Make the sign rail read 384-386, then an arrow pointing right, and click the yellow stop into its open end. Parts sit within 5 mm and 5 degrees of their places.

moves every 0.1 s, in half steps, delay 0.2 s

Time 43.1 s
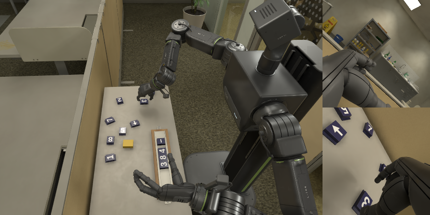C547 R487694447496595530401500486032t512509605i513570606m506537562r492534555l482533550e532628508 L503623315445497584584505555080t513510603i518411604m503411605r489410602l476412586e610665285

hold
R502502502500500500500
hold
hold
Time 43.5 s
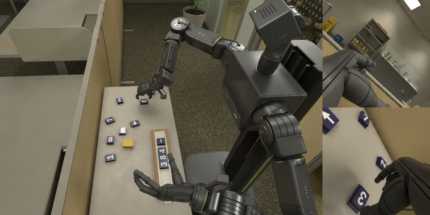C547 R486695450497594533400500490032t512509605i513570606m506537562r492534555l482533550e531626507 L503622316445497584584505555080t513510603i518411604m503411605r489410602l476412586e610665285

R502516506e496496494
R500532512e494494492
R500542516e496500496
R498540516t500502500i500498500
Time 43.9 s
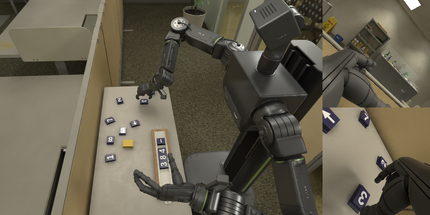C547 R486696451497594533400500490032t512509605i513570606m506537562r492534555l482533550e531626507 L503623316445497584584505555080t513510603i518411604m503411605r489410602l476412586e610665285

R500530512t500508500i500493500
R500520508t500511500i500489500
R502512504t500511500i500488500
R502504502t500510499i500493499
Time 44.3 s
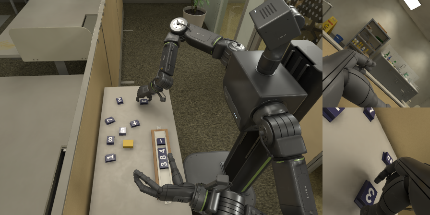C547 R486702453497594533400500490029t512511605i513567606m506537562r492534555l482533550e530627507 L503623316445497584584505555080t513510603i518411604m503411605r489410602l476412586e610665285

Rt501503499
Rt501506498i501492498m500500498r500500498l501500498
Rm500500497
Ri501493499r500500497
R504490498500498500500t501506499m500500497l500500498
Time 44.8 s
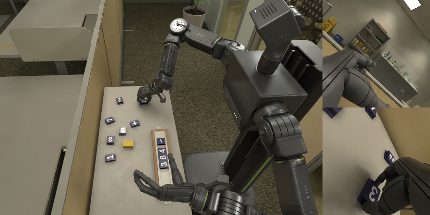C547 R486704453497594533400500490020t512516605i512561605m506537561r492534554l482533549e530628507 L503623315445497584584505555080t513510603i518411604m503411605r489410602l476412586e610665285

R506474494500494500500
R509460482500480500500m500500497r499500498l500500498
R515456470500460500500
R521460461500440500500e521478521
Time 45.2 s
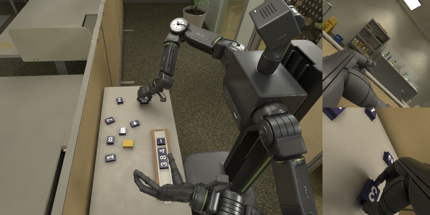C547 R486702453496594533401500488020t512516604i512561606m506537558r492534552l482533547e531627507 L503623316445497584584505555080t513510603i518411604m503411605r489410602l476412586e610665285

R525468455500428500500e523478523
R527476453498420500500r500501499l500501499e529490529
R525480453498416500500e531500531
R525484453498414500500
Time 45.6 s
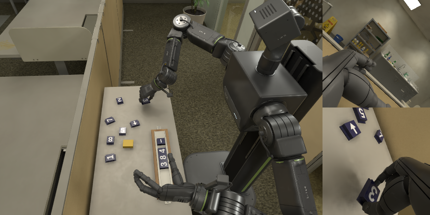C547 R489696446486594531409501457020t512516604i512561606m506537556r491533551l482533546e533624510 L503623316445497584584505555080t513510603i518411604m503411605r489410602l476412586e610666285

R523486455498414500500
R523488455498414500500e516498512
R523490457498414500500e512498510
R523492457498414500500e500494498
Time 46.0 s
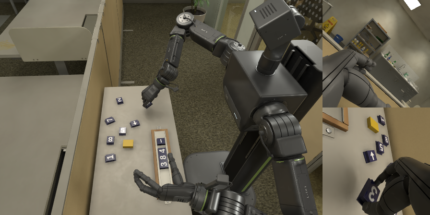C547 R492693438474594521439501421020t512516604i512561606m506537556r492534550l482534545e538623514 L503622316445497584584505555080t513510603i518411604m503411605r489410602l476412586e610665285

R521492457498414500500e492492492
R519494457498414500500e484500486
R519494457498414500500e479502481
R519494455496414500500e473514475
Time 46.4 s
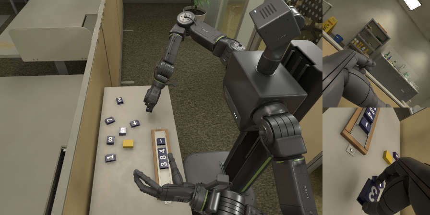C547 R496692431468595507483502401020t512516604i512561606m506537556r492534550l482534545e539622515 L503622316445497584584505555080t513510603i518411604m503411605r489410602l476412586e610665285

R519496455496414500500e467522469
R519496455496412500500e461532461
R519496455496412500500e459534457
R521498455496412500500e455532449
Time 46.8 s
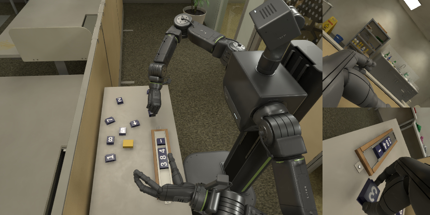C547 R498692423469595492530501404020t512516604i512561606m506537556r492534550l482534545e535624511 L503623316445497584584505555080t513510603i518411604m503411605r489410602l476412586e610665285

R521500455496414500500
R519500455498414500500
R519502455498414500500
R519504453498414500500e449516408
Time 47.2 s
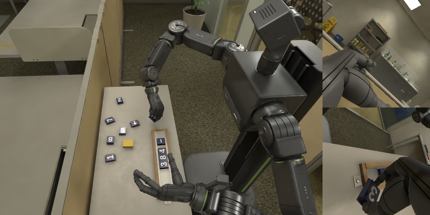C547 R501692415477595477571500429020t512516604i512561606m506537556r492534550l482534545e528629503 L503622316445497584584505555080t513510603i518411604m503411605r489410602l476412586e610666284

R519506453498414500500e451504401
R519510453500416500500e455504395
R517512454500422500500e463498397
R517516458500434500500e471494403
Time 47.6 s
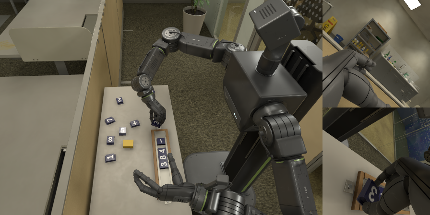C547 R504693407491594468596500471020t512516604i512561606m506537556r492534550l482534545e519632490 L503623315445497584584505555080t513510603i518411604m503411605r489410602l476412586e610665285

R513520466500452500500e480490421
R511520478500470500500e488494444
hold
R504506498500494502500
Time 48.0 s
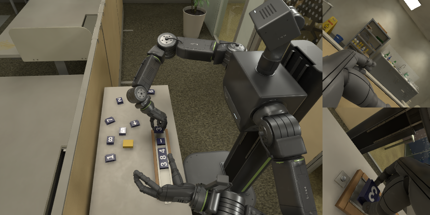C547 R507696400503594467600499506020t512516604i512561606m506537556r492534550l482534545e514631474 L503623315445497584584505555080t513510603i518411604m503411605r489410602l476412586e610665285

hold
hold
hold
R504504502498498500500
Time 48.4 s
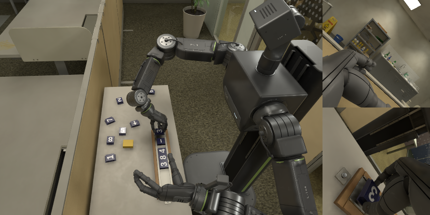C547 R508697399503594467599500510020t512516604i512561606m506537556r492534550l482534545e513631471 L503623315445497584584505555080t513510603i518411604m503411605r489410602l476412586e610665285

R508510502496498500500
R508514502
R506516502t500505499i501495499
R504512502t500502500i500498500
R502508502t500499500i500501500
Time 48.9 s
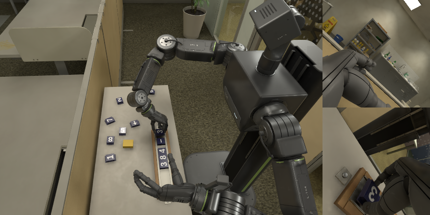C547 R508698399504594466599500511020t512516604i512561606m506537556r492534550l482534545e513632471 L503623315445497584584505555080t513510603i518411604m503411605r489410602l476412586e610665285

Rt500499500
Rt500498500i500502500
Rt500497500i500503500
Rt500494500i500507500m500500501r500500501l500500501
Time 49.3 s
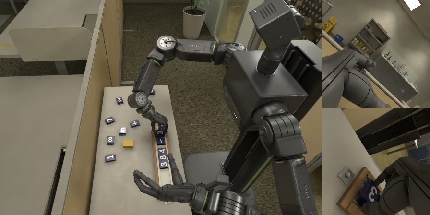C547 R508700399504594466599500511022t512515604i512562606m506537556r492534550l482534545e513633471 L503623315445497584584505555080t513510603i518411604m503411605r489410602l476412586e610665285

Rt500495500m500500503r500500502
Rm500500505r500500503
Rr500500503l500500501
Rm499500503l500500501
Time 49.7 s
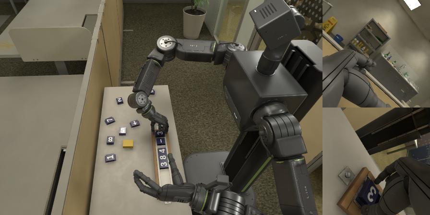C547 R508700399504594466599500511030t512510604i512568606m506537557r492534551l482534546e513633471 L503623315445497584584505555080t513510603i518411604m503411605r489410602l476412586e610665285

R500498510r500500502l500500501
R499496524m500500501l500500501
R499496540m500500501l500500501
R501498550r500500501l500500501e507488534 Le498498498
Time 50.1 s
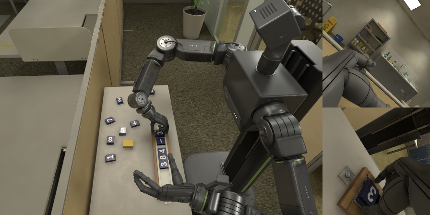C547 R508700399504594466599500511032t512509604i512569606m505536561r492534554l481534547e513633471 L503623315445497584584505555080t513510603i518411604m503411605r489410602l476412586e610665285

R511502548l501500501e507478532 Le496498498
R527506537l501499502e505478528
R538508517e504486516
R538506495l500500501e500494502
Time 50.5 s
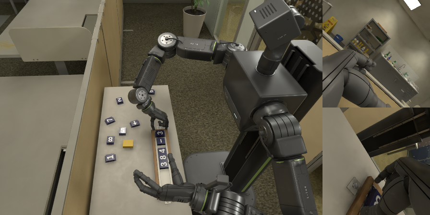C547 R508700406504594466599500511032t512509604i512569606m505536562r492534555l481534548e515631477 L503623315445497584584505555080t513510603i518411604m503411605r489410602l476412586e610665285

R531504479l500500501e494500484
R519500469e495500474
R513500464
R509498462
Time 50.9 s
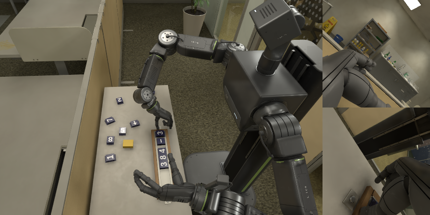C547 R514701407503594466599500511032t512509604i512569606m505536562r492534555l482533550e515629478 L503622315445497584584505555080t513510603i518411604m503411605r489410602l476412586e610665285

R507498462
R505498462
R505498466
R507500468
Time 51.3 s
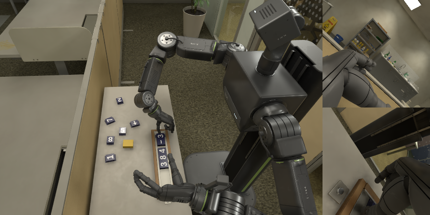C547 R515701400504594466599500511032t512509604i512569606m505536562r492534555l482533550e514630473 L503623315445497584584505555080t513510603i518411604m503411605r489410602l476412586e610665285

R505500476
hold
hold
R502498500
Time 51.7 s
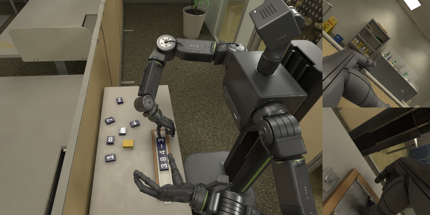C547 R516701395504594466599500511032t512509604i512569606m505536562r492534555l482533550e513631469 L503623315445497584584505555080t513510603i518411604m503411605r489410602l476412586e610665285

hold
hold
R496480502e498486498
R486460502500506500500e500474500
R460450499502524500500
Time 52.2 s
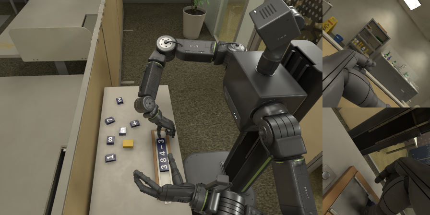C547 R516701394504594466599500511032t512509604i512569606m505536562r492534555l482533550e513631468 L503623315445497584584505555080t513510603i518411604m503411605r489410602l476412586e610665285

R436450496504544500500
R416458494504562500500
R406468493504574500500e504482516
R402476493504580500500e503494518
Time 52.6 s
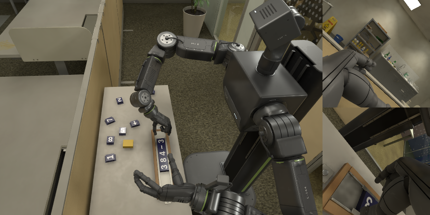C547 R509694393499594467600500496032t512509604i512569606m505536562r492534555l482533550e513627469 L503623315445497584584505555080t513510603i518411604m503411605r489410602l476412586e610665285

R400482493506582500500e502504512
R400488493506584498500e502504508
R400492491504584498500e500496498
R400496491504584498500
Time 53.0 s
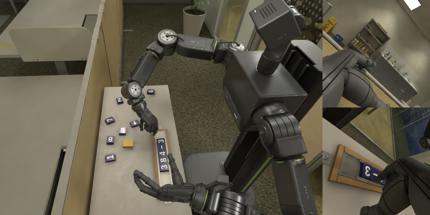C547 R492690392486595474589500454032t512509604i512569606m505536562r492534555l482533550e513626472 L503623315445497584584505555080t513510603i518411604m503411605r489410602l476412586e610665285

R400498491504584498500
R398502491502584496500e497506480
R396506493502584496500e495510472
R400512491500578496500e495508462
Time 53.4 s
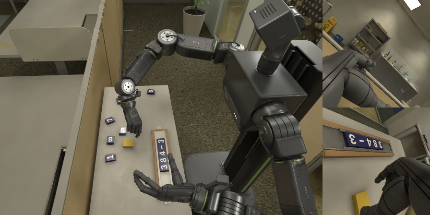C547 R476689391478596485559501419032t512509604i512569606m505536562r492534555l482533550e513625471 L503623315445497584584505555080t513510603i518411604m503411605r489410602l476412586e610665285

R406518493500572498500e493508454
R422524494500554500500e493516452
R442526496502536500500e497522458
R466520499500520500500
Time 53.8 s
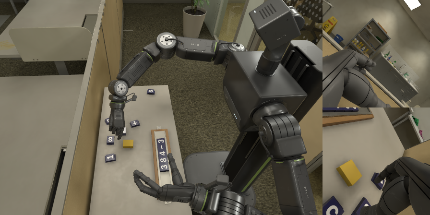C547 R459692390477597495520500402032t512509604i512569606m505536562r492534555l482533550e512626465 L503623315445497584584505555080t513510603i518411604m503411605r489410602l476412586e610666285

hold
R496504500500504502500
hold
hold
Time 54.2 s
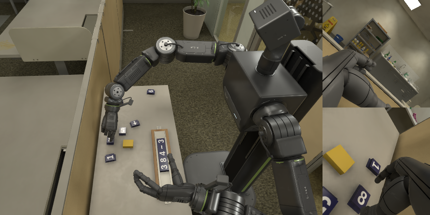C547 R453695390477597498508500400032t512509604i512569606m505536562r492534555l482533550e512629461 L503623315445497584584505555080t513510603i518411604m503411605r489410602l476412586e610665285

hold
R498518502
R494534502
R490544502e501554482
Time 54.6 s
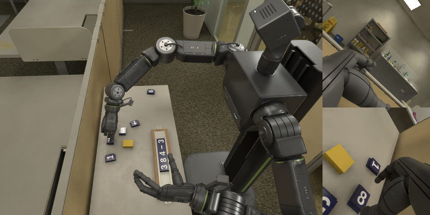C547 R453695390477597499507500400032t512509604i512569606m505536562r492534555l482533550e512629460 L503623315445497584584505555080t513510603i518411604m503411605r489410602l476412586e610665285

R490542502t500503500i500498500e503550482
R494532502t500509500i500492500
R498522502t500512500i500489500
Rt500511500i500488500
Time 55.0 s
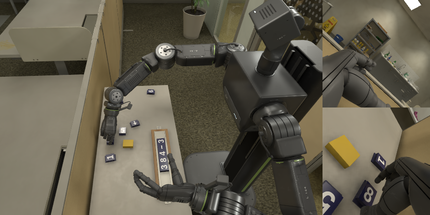C547 R451701389477597499508500400030t512510604i512569606m505536562r492534555l482533550e512635458 L503623315445497584584505555080t513510603i518411604m503411605r489410602l476412586e610666285

Ri500496500
Rt501502499i501494498m500500499l500500499
Rt501504499i501492498m500500497r500500497l500500498
Rl501500498
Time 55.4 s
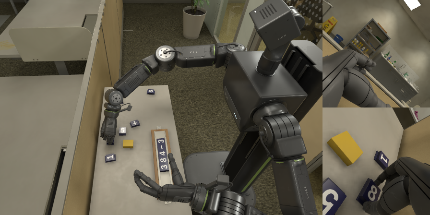C547 R451703389477597499507500400020t512517605i512562606m505536562r492534555l482533550e512637457 L503622315445497584584505555080t513510603i518411604m503411605r489410602l476412586e610665285

Ri501494499m500500497l501500498
R504490502m500500497r500500498l501500498
R510472504500504500500
R526456505502514500500
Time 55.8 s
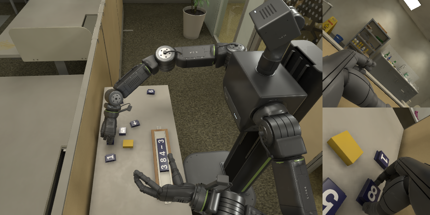C547 R451703389477597499507500400020t512516604i512561605m505536559r492534553l482533548e512637457 L503623315445497584584505555080t513510603i518411604m503411605r489410602l476412586e610665285

R552446506506534500500t501506499m500501498r500501498l500501499
R576450506514554498500
R594460509524570495500e527314451
R598472515532582491500e545320401
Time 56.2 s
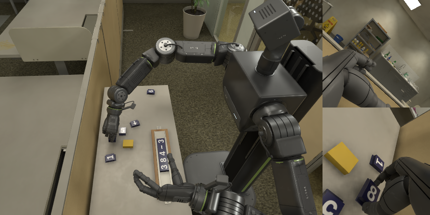C547 R456697390476597503497503400020t513516604i513561605m505537556r492535551l482533546e512630461 L503623315445497584584505555080t513510603i518411604m503411605r489410602l476412586e610666285

R595480519536588487500e553358388
R591484521532592487500e549404405
R589488523522590489500e538438439
R591492523510586498500e529454467
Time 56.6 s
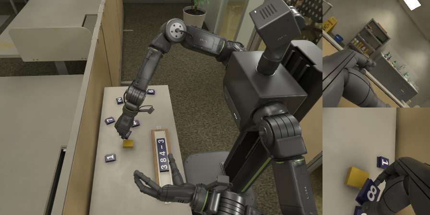C547 R471693391488595528456520412021t513516604i513561605m505538555r492535550l482534546e517602451 L503623315445497584584505555080t513510603i518411604m503411605r489410602l476412586e610666285

R593496521496580508500e522464489
R597500519487576522500e510482506
R600502517481572531500e493506518
R598506515481568535500e479530517
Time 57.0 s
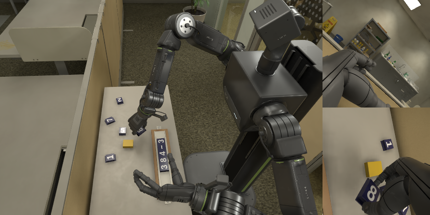C547 R487692395504594534421524443021t513516604i513561605m505538555r492535550l482534546e523592443 L503623315446497584584505555080t513510603i518411604m503411605r489410602l476412586e610665285

R590510513483564534500e474546503
R576516510487554524500e478548483
R560524508494540514500
R540524505498524506500
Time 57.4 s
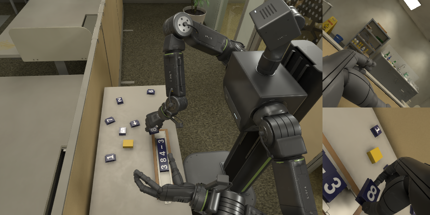C547 R502693398498597525403504475021t513516604i513561605m505538555r492535550l482534546e522594446 L503623315445497584584505555080t513510603i518411604m503411605r489410602l476412586e610665285

R522516503500512502500
hold
hold
hold
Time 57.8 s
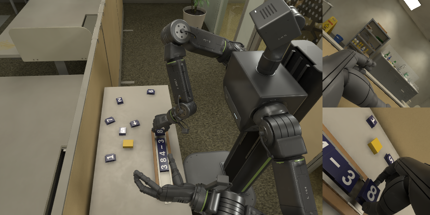C547 R508697398497597523401500489021t513516604i513561605m505538555r492535550l482534546e520599442 L503623315445497584584505555080t513510603i518411604m503411605r489410602l476412586e610665285

hold
R502506506500500498500
R502512508
R502514508500500498500
R502514504t500504499i501496499l500500499
R502510502t500501500i500499500l500500499
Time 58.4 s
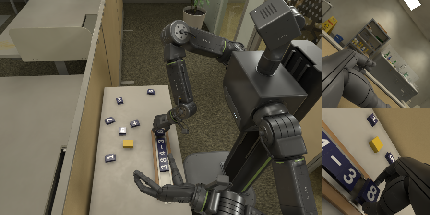C547 R508698398498597524401501489021t513516604i513561605m505538555r492535550l482534546e519600442 L503623315445497584584505555080t513510603i518411604m503411605r489410602l476412586e610665285

R502508502t500499500i500501500l500500501
Rt500499500i500501500l500500501
Rt500498500i500502500
Rt500497500i500502500
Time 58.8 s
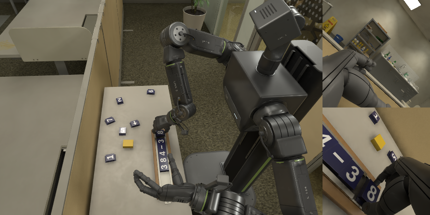C547 R508700399499597524401501489022t513515604i513562605m505538555r492535550l482534545e519602441 L503623315445497584584505555080t513510603i518411604m503411605r489410602l476412586e610665285

Rt500494500i500506500m500500501r500500501
Rt500496500i500506500m500499504r500499502l501499502
Rm500500505r500498503
Rm500500505l501499502
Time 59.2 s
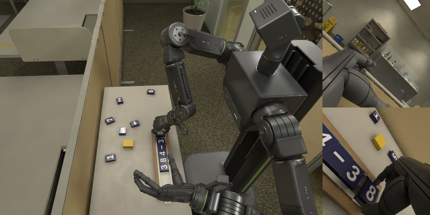C547 R508700399499597524401501489027t513512604i513564605m505538556r492535550l482534546e519602441 L503623315445497584584505555080t513510603i518411604m503411605r489410602l476412586e610665285

Rm500500503r500499502
R500498508r500500502l500500501
R499496522l500500501
R499496536m500500501l500500501
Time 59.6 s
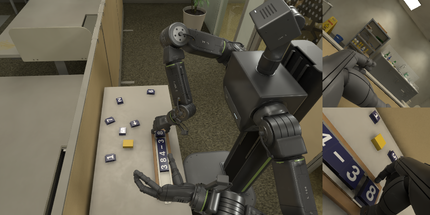C547 R508700399499597524401501489031t513510604i513569605m505537561r492533553l483533548e519602441 L503623315445497584584505555080t513510603i518411604m503411605r489410602l476412586e610665285

R501498548r500501501l500500501
R511502548
R527506537e500498512
R538506517e502502490
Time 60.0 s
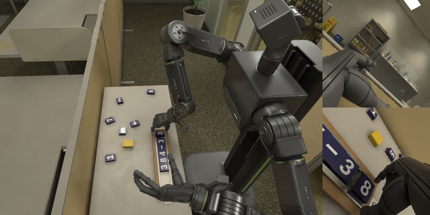C547 R508700403499597523401501489031t513509604i513569605m505537562r492533555l482533549e518601445 L503623315445497584584505555080t513510603i518411604m503411605r489410602l476412586e610665285

R540504495
R531502479
R521500469
R513500464
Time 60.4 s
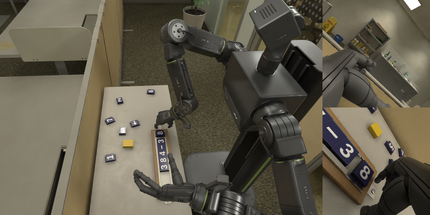C547 R512701407499597523401501489031t513509604i513569605m505537562r492534555l482533550e518601446 L503623315445497584584505555080t513510603i518411604m503411605r489410602l476412586e610665285

R509500462e495526482
R507500464e490530492
R505500464e490534492
R505500466e490534494
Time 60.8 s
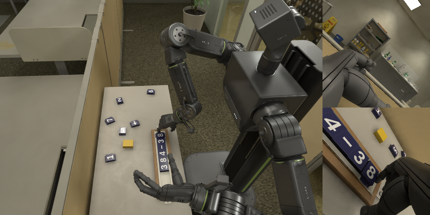C547 R515701401499597524401501489031t513509604i513569605m505537562r492534555l482533550e518603441 L503623315445497584584505555080t513510603i518411604m503411605r489410602l476412586e610665285

R505500468e490532496
R505498476e494526494
R504498486
hold
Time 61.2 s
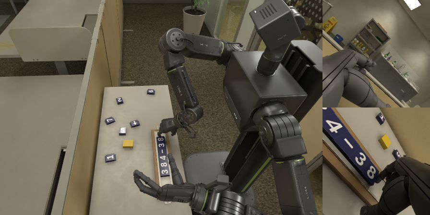C547 R516701395499597524401501489031t513509604i513569605m505537562r492534555l482533550e517608440 L503623315445497584584505555080t513510603i518411604m503411605r489410602l476412586e610665285

hold
hold
R500496502t500501500i500499500
R500480508t500504500i500497500e506474504
